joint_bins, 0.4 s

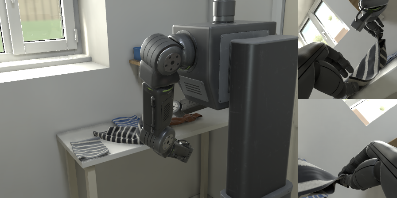R joints 42 21 -71 56 92 28 -49, 689 -101 896, 78 11 -62, 54 37 75, 0, tips 10 36 104, 17 40 105, 1 41 107, -10 38 102, -23 40 92. L joints 18 -3 -71 50 -90 -77 123, 497 -24 827, 87 13 -48, -48 -7 -88, 17, tips 13 -25 105, 17 -54 105, 3 -54 105, -11 -55 102, -23 -56 92. Torso joints 824. Base. Camera -655 707 1420, 82 -50 -29, -53 -85 -3

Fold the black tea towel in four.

128 128 128 128 128 128 128 0 128 128 128 128 128 128 128 128 128 128 128 128 128 128 128 128 127 127 124 127 127 131 27 128 125 128 128 131 128 128 131 128 128 131 128 128 131 128 128 128 128 128
